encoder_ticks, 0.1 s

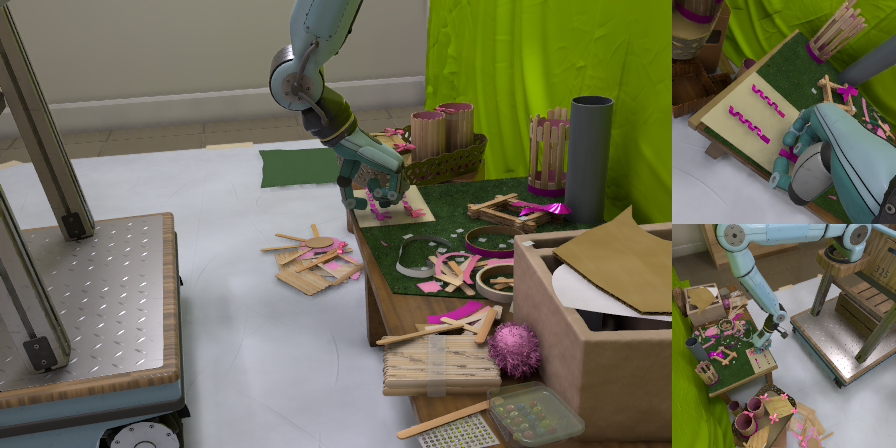R joints 12 78 6 127 -2 -58 -13, 678 -68 5, -6 -1 -100, 100 2 -6, 7, tips 18 31 106, 18 63 107, 7 43 74, -10 40 66, -21 39 60. Torso joints 323. Camera 429 -1150 458, 16 91 -39, 98 -20 -5
2187,2938,2119,3494,2030,1386,1903,7,18,31,106,18,63,107,7,43,74,-10,40,66,-21,39,60,323

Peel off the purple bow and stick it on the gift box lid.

2188,2941,2119,3489,2029,1387,1903,8,18,31,106,18,63,107,6,44,74,-10,40,66,-21,39,60,323
